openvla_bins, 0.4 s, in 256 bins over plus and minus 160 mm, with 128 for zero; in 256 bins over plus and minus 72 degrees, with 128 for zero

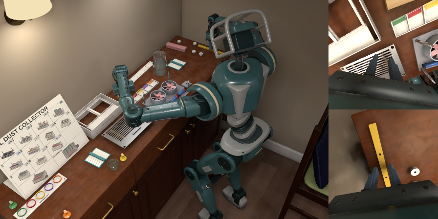R 328 -433 2338, 4 72 69, -56 59 -58, 28. L -211 -44 1855, 4 71 70, 96 -22 18, 29. Base. Camera 1359, -4 -72 -70

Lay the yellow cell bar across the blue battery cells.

128 131 131 128 128 128 64 128 128 128 128 128 128 67 128 128 128
